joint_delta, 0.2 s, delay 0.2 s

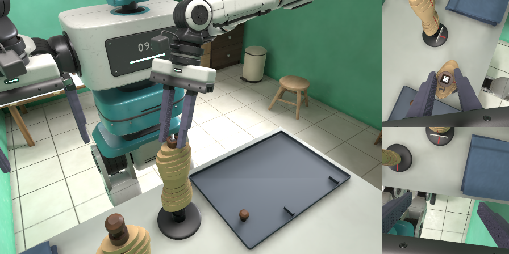R joints -9 120 37 126 -51 92 -131, 300 -290 357, 0 0 -100, 0 -100 0, 128. L joints 117 21 -94 118 -79 64 38, 360 -55 311, 20 -36 -91, -87 -50 0, 34. Torso joints 369. Base. Camera 750 -251 672, -68 42 -60, 54 84 -2

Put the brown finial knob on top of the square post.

R500501501500501500501500 L507522509519511508498508 B500500500
